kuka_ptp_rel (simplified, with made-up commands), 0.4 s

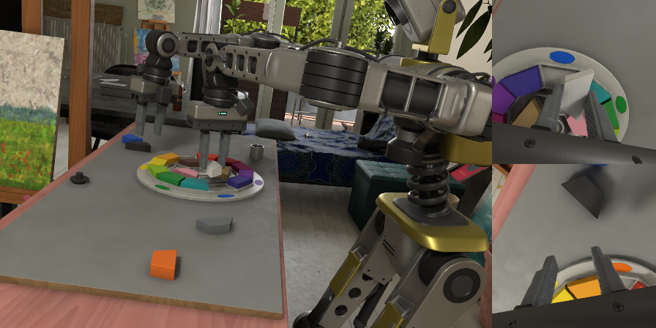R joints 96 24 -99 53 96 -84 -101, 607 -199 984, 8 1 -100, -76 -65 -7, 43. L joints 96 16 -95 84 97 -88 -8, 470 30 984, 0 0 -100, 96 27 0, 28. Torso joints 418. Base. Camera 576 956 1266, -18 -94 -29, -98 15 12

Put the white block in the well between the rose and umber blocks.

R: PTP_REL {A1 -1.14, A2 3.53, A3 0.73, A4 -3.73, A5 -1.20, A6 2.12, A7 -31.62}
L: PTP_REL {A1 -1.79, A2 -19.08, A3 0.12, A4 -27.84, A5 0.34, A6 -0.61, A7 -27.15}
L: GRIP(25.9)
